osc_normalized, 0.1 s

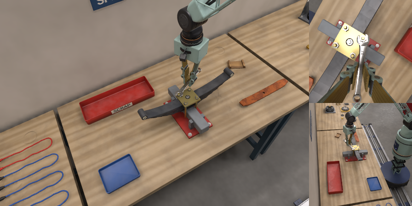R 822 101 168, 1 0 -100, 92 38 1, 17. Base. Camera 224 538 960, 57 -23 -79, -48 -87 -9

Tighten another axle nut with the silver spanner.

[0.000, 0.000, 0.000, 0.000, 0.000, 0.000, 1.00, 0.000, 0.000, 0.000]
